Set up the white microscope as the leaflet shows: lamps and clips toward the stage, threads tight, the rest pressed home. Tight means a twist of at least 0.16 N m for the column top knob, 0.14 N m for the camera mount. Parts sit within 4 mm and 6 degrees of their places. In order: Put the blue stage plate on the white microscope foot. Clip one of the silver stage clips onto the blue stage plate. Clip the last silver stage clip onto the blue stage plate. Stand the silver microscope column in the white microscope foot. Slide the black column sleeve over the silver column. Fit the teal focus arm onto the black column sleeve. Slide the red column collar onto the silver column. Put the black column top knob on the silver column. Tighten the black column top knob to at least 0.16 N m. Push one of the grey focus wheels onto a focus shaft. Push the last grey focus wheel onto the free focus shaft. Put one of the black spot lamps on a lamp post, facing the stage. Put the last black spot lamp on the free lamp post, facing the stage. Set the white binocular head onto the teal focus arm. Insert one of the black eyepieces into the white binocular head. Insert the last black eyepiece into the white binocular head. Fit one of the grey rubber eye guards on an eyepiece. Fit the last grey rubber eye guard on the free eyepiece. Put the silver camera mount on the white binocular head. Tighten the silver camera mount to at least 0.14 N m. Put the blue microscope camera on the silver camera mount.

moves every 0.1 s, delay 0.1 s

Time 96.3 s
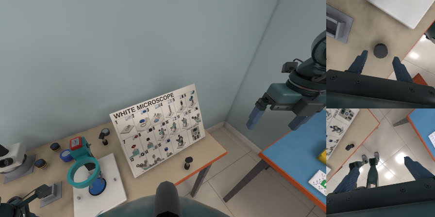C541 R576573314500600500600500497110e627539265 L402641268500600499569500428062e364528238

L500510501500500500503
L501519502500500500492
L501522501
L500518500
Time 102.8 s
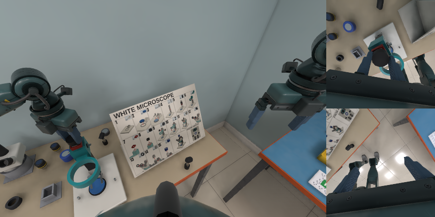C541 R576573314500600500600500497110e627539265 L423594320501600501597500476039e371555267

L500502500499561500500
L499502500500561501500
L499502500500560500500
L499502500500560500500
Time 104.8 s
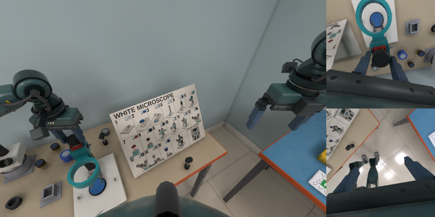C541 R576573314500600500600500497110e627539265 L423595320500600501400500494046e371554267

L500500500500441500500
L500500500500442500500
L500500500500441500500
L500500500500441500500
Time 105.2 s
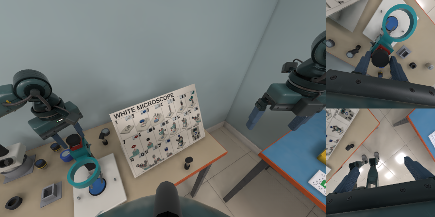C541 R576573314500600500600500497110e627539265 L423595320500600500449500414046e371554267

L500500500500441500500
L500500500500441500500
L500500500501441500500
L500500500501441501500
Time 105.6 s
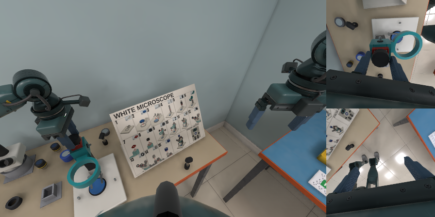C541 R576573314500600500600500497110e627539265 L423595320501600500533500406046e371555267

L500500500500441500500
L500500500500441500500
L500500500500441500500e500498501
L500500500500441500500
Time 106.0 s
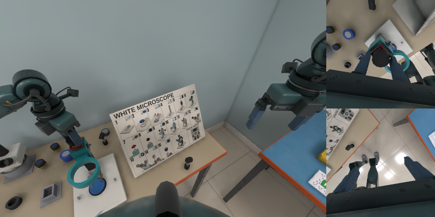C541 R576573314500600500600500497110e627539265 L423595320500600501593500464046e371556267

L500499500500441500500
L500500500500441500500
L500500500500441500500
L500500500500441500500
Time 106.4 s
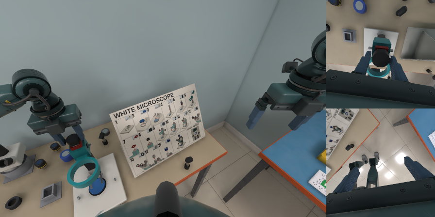C541 R576573314500600500600500497110e627539265 L423594320501600501592499539046e371556267

L500500500500441500500
L500500500500441501500
L500500500500441501500
L500500500500441500500
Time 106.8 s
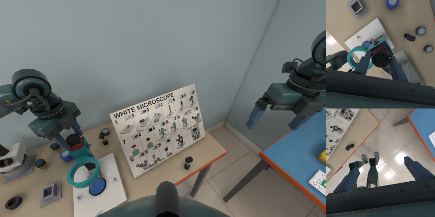C541 R576573314500600500600500497110e627539265 L423594320500600501519499598046e372557267

L500500500500445500500
L500500500500465500500
L500500500500487500500
hold
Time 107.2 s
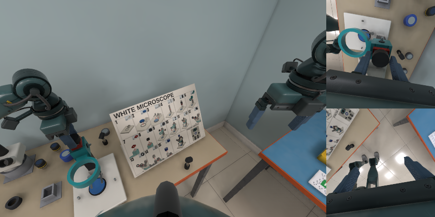C541 R576573314500600500600500497110e627539265 L423594320500600501457499590046e372558267

hold
L500500500500500500489
L500500500500501500500
hold
L500500500500505500500
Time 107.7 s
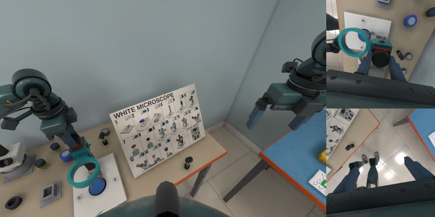C541 R576573314500600500600500497110e627539265 L423594320500600501458500591039e372558267

L500500500500524500500
L500500500500545500494
L500500500500555500500
L500500500500558500500
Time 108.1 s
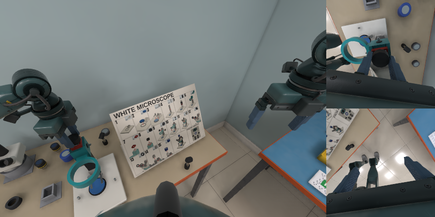C541 R576573314500600500600500497110e627539265 L423594320500600501490499599039e372558267

L500500500500559500500
L500500500499559500500
L500500500499559500500
L500500499500559500500
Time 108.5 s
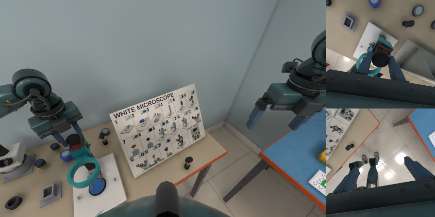C541 R576573314500600500600500497110e627539265 L423594320500600501576499565039e372557267

L500500499500558500500
L500500499500559500500
L500500499499559500500
L500500499499559500500
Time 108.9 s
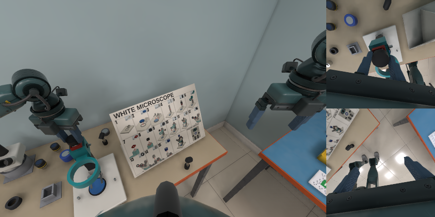C541 R576573314500600500600500497110e627539265 L423594320501600501599500484039e371556267

L500500500500559500500
L500500500500559500500
L499500500500558500500
L499500500500558500500
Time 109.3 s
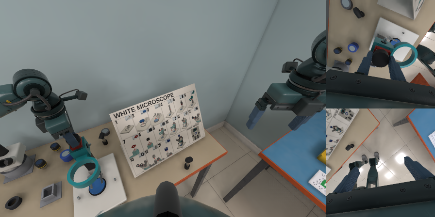C541 R576573314500600500600500497110e627539265 L423594320500600501552500414039e371556267

L499500500500559500500e499494500
L499500500500559500500
L499500500500559500500
L499500500500559500500
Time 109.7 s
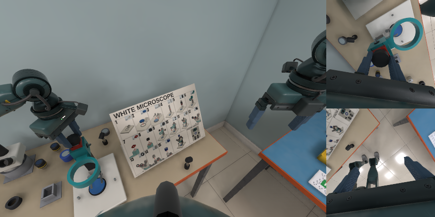C541 R576573314500600500600500497110e627539265 L423594320500600501469501405039e371554267

L499500500500558500500
L499500500500558500500
L499500500500559500500
L500500500500559500500
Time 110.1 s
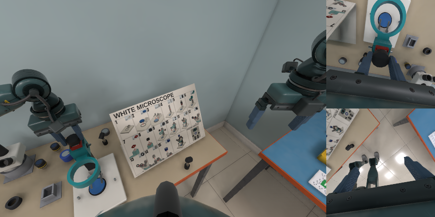C541 R576573314500600500600500497110e627539265 L423594320501600501408501462039e370554267

L500500500500559500500
L500500500500555500514
L500500500500534500507
L500500500500509501500
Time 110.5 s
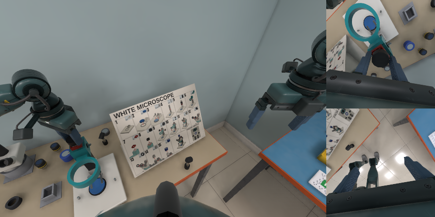C541 R576573314500600500600500497110e627539265 L423594320501600501408500540049e371553267

L500500500500478501500
L500500500500454500500
L500500500500443499500
L500500500500441500500
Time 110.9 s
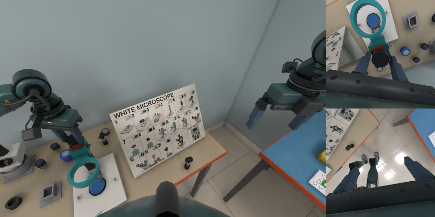C541 R576573314500600500600500497110e627539265 L423594320500600501400500501046e371554267

L500500500500441500500
L500501500500441500500
L500500500500441500500
L500500500500441500500
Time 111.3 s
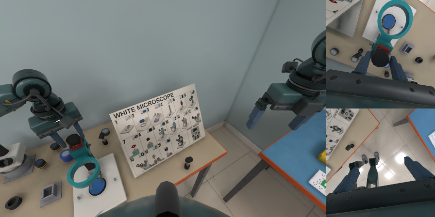C541 R576573314500600500600500497110e627539265 L423594320500600501427500432046e371554267

L500500500500441500500e500498500
L500500500500441500500
L500500500501441500500
L500500500501441500500
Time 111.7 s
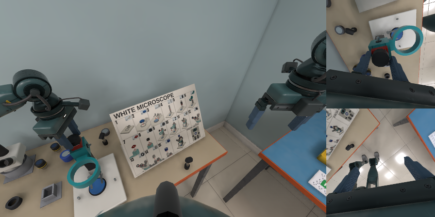C541 R576573314500600500600500497110e627539265 L423595320500600500505500400046e371555267

L500500500500441500500
L500500500500441500500
L500500500500441500500
L500500500500441500500
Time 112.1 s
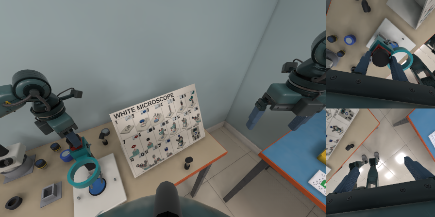C541 R576573314500600500600500497110e627539265 L423595320501600501586500448046e371555267

L500500500500441500500
L500500500500441501500
L501500500500441500500
L501500500500441500500
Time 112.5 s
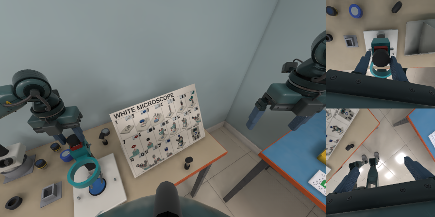C541 R576573314500600500600500497110e627539265 L423595320500600501595500532046e371556267

L500500500500441500500
L500500500500441500500
L500500500500441500500e500498501
L500500500500441500500
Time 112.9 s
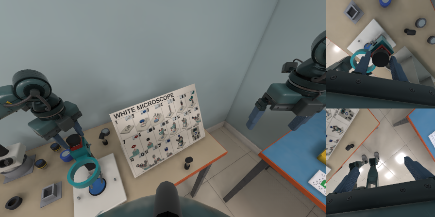C541 R576573314500600500600500497110e627539265 L423595320500600501546499589046e372557267

L499500500500441500500
L500500500500445500500
L500500500500465500500
L500500500500487500500
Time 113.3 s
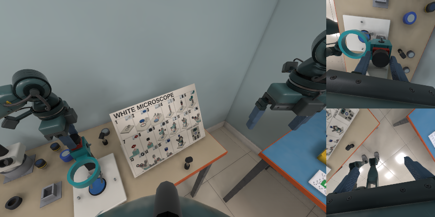C541 R576572314500600500600500497110e627539265 L423594320500600501458499591046e372557267

hold
hold
L500500500500501500489
hold
hold
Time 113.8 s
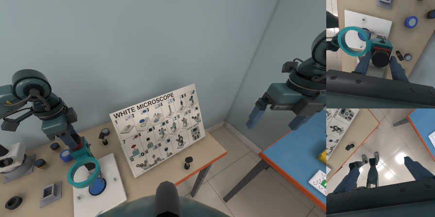C541 R576572314500600500600500497110e627539265 L423594320500600501454499589043e372557267

L500500500500504500500
L500500500500524500500
L500500500500545500494
L500500500500556500500
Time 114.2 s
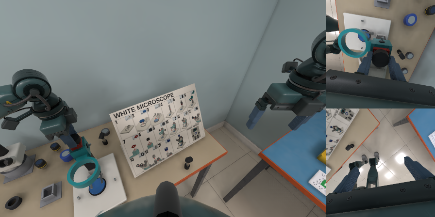C541 R576573314500600500600500497110e627539265 L423594320500600501467499594039e372557267

L500500500500558500500
L500500500500559500500
L500500500500559500500
L500500500500559500500
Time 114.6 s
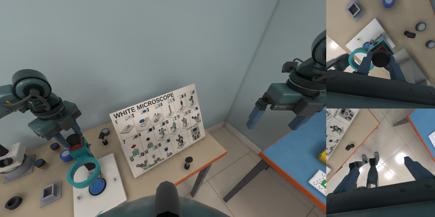C541 R576573314500600500600500497110e627539265 L423594320500600501539499592039e371557267

L500500500500559500500
L500500500500558500500
L500500500500558500500
L500500499500559500500
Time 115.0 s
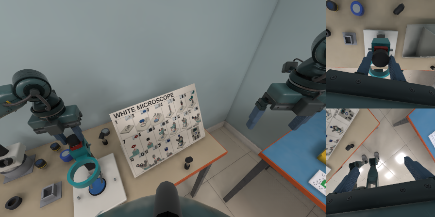C541 R576573314500600500600500497110e627539265 L423594320501600501598499520039e371556267

L500500499500559500500
L500500500500559500500
L500500500500556500500
L499500500500543500500
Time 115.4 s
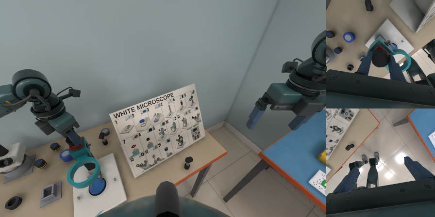C541 R576573314500600500600500497110e627539265 L423595320501600501579500439039e371555267

L499500500500529500500
L499500500500521501500
L499500500500519501500
L499500500500519500500
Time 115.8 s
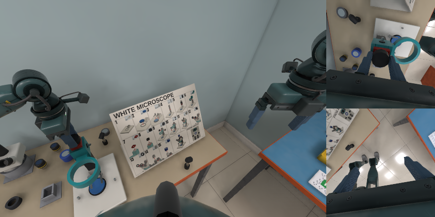C541 R576573314500600500600500497110e627539265 L423595320500600501540501408039e371555267

L499500500500522500500
L499500500500535500500
L499500500500550500500
L499500500500557500500
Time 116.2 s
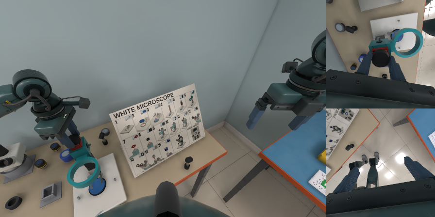C541 R576573314500600500600500497110e627539265 L423595320501600501503501400039e371555267

L499500500500558500500
L499500500500559500500
L499500500500559500500
L499500500500558500500
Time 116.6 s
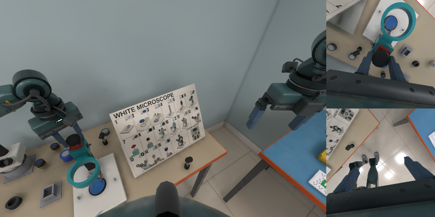C541 R576573314500600500600500497110e627539265 L423595320501600501427501432039e371554267

L500500500500558500500e499495500
L500500500500559500500
L500500500500555500514
L500500500500535500507
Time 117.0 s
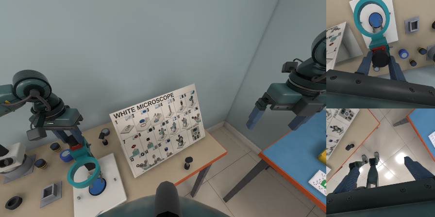C541 R576573314500600500600500497110e627539265 L423595320501600501401501512039e370553267

L500500500500509500500
L500500500500479500500
L500500500500456500500
L500500500500445500500
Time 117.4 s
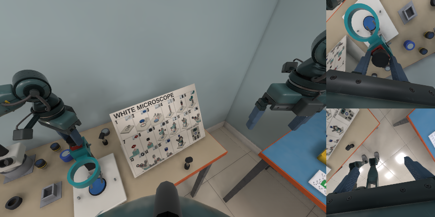C541 R576573314500600500600500497110e627539265 L423595320501600501404500529046e370553267

L500500500500443500500
L500500500500443500500
L500500500500443500500
L500500500500442500500
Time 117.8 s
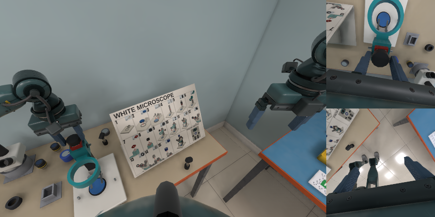C541 R576573314500600500600500497110e627539265 L423595320500600501414501449046e371554267

L500500500500442500500
L500500500500443500500
L500500500500443500500
L500500500500443500500
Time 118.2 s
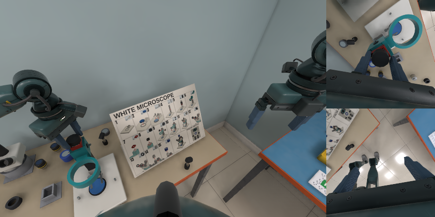C541 R576573314500600500600500497110e627539265 L423595320500600501481501402046e371555267

L500500500500443500500
L500500500500443500500
L500500500500443500500
L500500500500443501500e500499501
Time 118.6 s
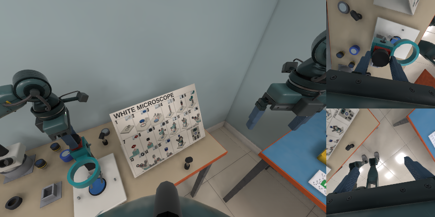C541 R576573314500600500600500497110e627539265 L423595320501600500552500414046e371556267

L500500500500443501500
L500500500501442500500
L500500500501443500500
L500500500500443500500
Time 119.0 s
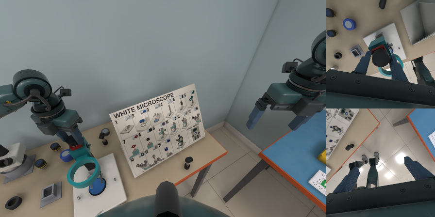C541 R576573314500600500600500497110e627539265 L423595320500600501600500493046e371556267

L501500500500443500500
L500500500500443500500
L500500500500443500500
L500500500500443500500
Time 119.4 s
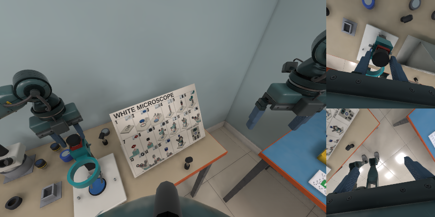C541 R576573314500600500600500497110e627539265 L423595320500600501579499561046e371557267

L500500500500443500500
L500500500500442500500
L500500500500446500500
L500500500500466500500
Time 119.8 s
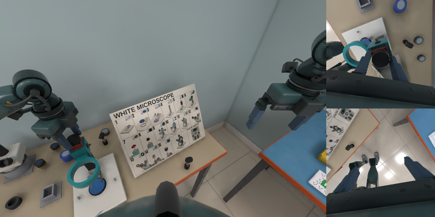C541 R576573314500600500600500497110e627539265 L423595320500600501496499600046e372558267

hold
hold
hold
L500500500500500500489
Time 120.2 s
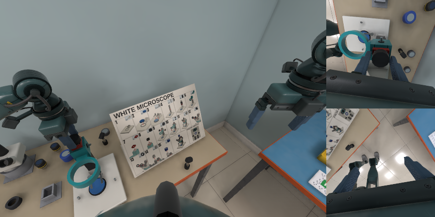C541 R576573314500600500600500497110e627539265 L423595320500600501466499594046e372558267

L500500500500501500500
hold
L500500500500505500500
L500500500500524500494
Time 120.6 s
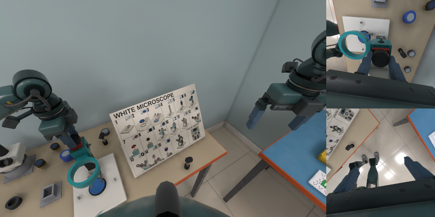C541 R576573314500600500600500497110e627539265 L423595320500600501467499594039e372558267

L500500500500545500500
L500500500500555500500
L500500500500558500500
L500500500500559500500
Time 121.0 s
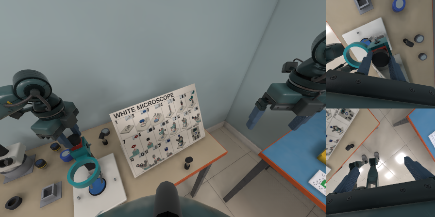C541 R576573314500600500600500497110e627539265 L423595320500600501521499598039e372558267

L500500500500559500500
L500500500500558500500
L500500500500558500500
L500500500499559500500
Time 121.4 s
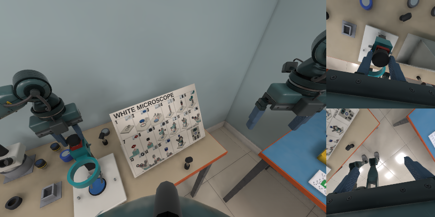C541 R576573314500600500600500497110e627539265 L423595320500600501588499548039e371557267

L500500500499559500500e498494500
L500500500500559500500
L500500500500559500500
L500500500500559500500
